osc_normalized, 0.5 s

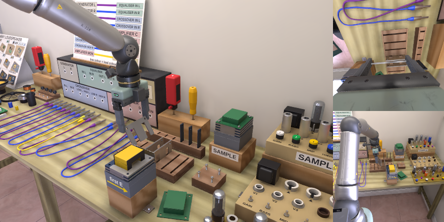R 580 -161 147, 0 -5 -100, 100 0 0, 95. Camera 22 -727 539, 72 56 -41, 61 -79 -3

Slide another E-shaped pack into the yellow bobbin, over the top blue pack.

[-0.193, 0.038, 0.077, -0.569, -0.002, -0.002, -0.55]
